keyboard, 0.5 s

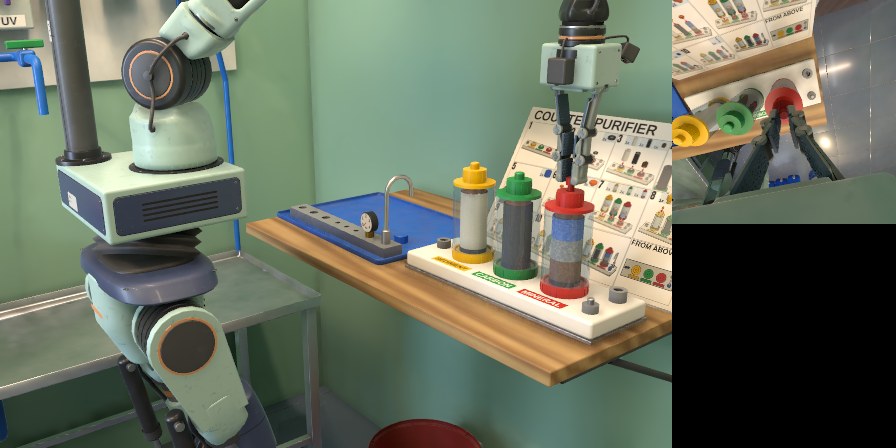R 344 249 1056, -1 100 0, 56 0 -83, 14. Base. Camera 479, -1 29 96, 100 3 0

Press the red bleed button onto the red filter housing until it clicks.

> f25 w1 x14
